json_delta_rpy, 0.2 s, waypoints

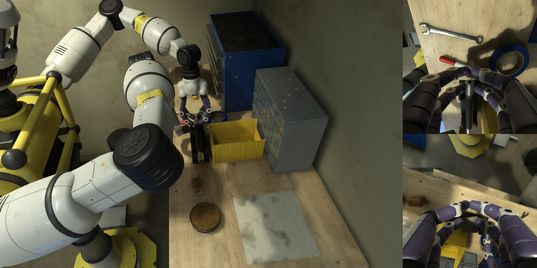R 542 128 145, 14 0 -99, -22 97 -3, 0, tips 29 -12 230, 29 10 229, -29 27 235, -29 -30 236. L 683 284 60, -1 -14 -99, 99 -11 0, 2, tips 29 15 231, 29 -12 230, -29 -24 234, -29 24 234. Camera 562 -723 883, 10 73 -68, 98 -20 -6

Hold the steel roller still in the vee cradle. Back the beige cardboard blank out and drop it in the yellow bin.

{"right": {"position": {"x": 20.0, "y": -10.9, "z": 24.0}, "rotation": {"roll": -1.1, "pitch": 1.2, "yaw": 8.5}, "thumb": {"thumb_x": 0.0, "thumb_y": 5.9, "thumb_z": -2.7}, "index": {"index_x": 0.0, "index_y": -9.2, "index_z": -4.1}, "middle": {"middle_x": 0.0, "middle_y": -26.5, "middle_z": -11.0}, "ring": {"ring_x": 0.0, "ring_y": 27.5, "ring_z": -11.0}}, "left": {"position": {"x": 0.1, "y": 0.2, "z": -0.3}, "grip": 0.02, "thumb": {"thumb_x": 0.0, "thumb_y": 0.6, "thumb_z": -0.5}, "index": {"index_x": 0.0, "index_y": -1.1, "index_z": 1.1}, "middle": {"middle_x": 0.0, "middle_y": 11.5, "middle_z": -4.0}, "ring": {"ring_x": 0.0, "ring_y": -11.5, "ring_z": -4.0}}}
